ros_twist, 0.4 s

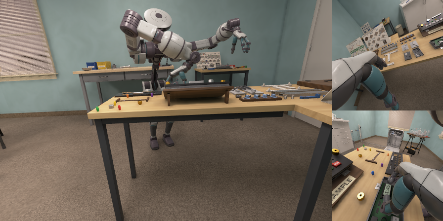R 663 -41 789, 36 -16 -92, -37 -93 2, 26, tips 24 26 134, 25 89 135, 9 55 79. L 520 572 1019, 0 0 -100, -100 0 0, 119, tips 22 14 152, 30 -130 154, 6 -130 154. Base. Camera 1595 -401 969, -91 27 -31, 30 95 -5

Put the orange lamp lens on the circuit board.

right_twist: {linear: {x: 0.000, y: 0.000, z: 0.008}, angular: {x: 0.00, y: 0.00, z: 0.00}}
right_gripper: {position: 0.029}
right_thumb: {thumb_x: 0.000, thumb_y: -0.004, thumb_z: 0.000}
right_index: {index_x: 0.000, index_y: 0.004, index_z: 0.000}
right_middle: {middle_x: 0.000, middle_y: -0.002, middle_z: 0.029}
left_twist: {linear: {x: 0.000, y: 0.000, z: 0.000}, angular: {x: 0.00, y: 0.00, z: 0.00}}
left_gripper: {position: 0.119}
left_thumb: {thumb_x: 0.000, thumb_y: 0.000, thumb_z: 0.000}
left_index: {index_x: 0.000, index_y: 0.000, index_z: 0.000}
left_middle: {middle_x: 0.000, middle_y: 0.000, middle_z: 0.000}
cmd_vel: {linear: {x: 0.000, y: 0.000}, angular: {z: 0.000}}
